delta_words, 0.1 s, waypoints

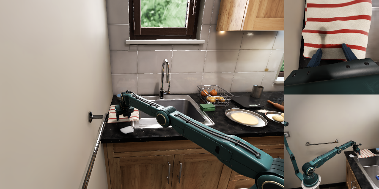R -127 526 888, -17 88 44, 93 0 37, 65. Camera 1404, 0 38 93, 100 0 0

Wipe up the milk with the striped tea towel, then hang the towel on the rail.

R down 1 tipaway 0 close 10
